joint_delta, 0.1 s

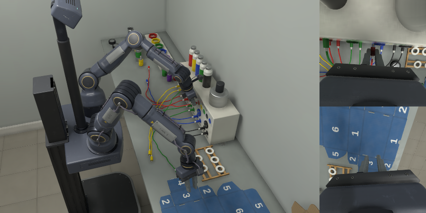R joints 23 20 -20 95 -24 42 48, 386 -557 156, 6 -25 -97, -97 -26 0, 24. L joints -14 57 24 73 -59 57 58, 603 -25 158, 36 0 -93, -1 -100 -1, 13. Torso joints 586. Base. Camera 19 -1293 1301, 22 73 -65, 96 -29 0

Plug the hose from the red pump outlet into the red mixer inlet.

R500501500499500500500500 L502512499475501497485488 B500500500
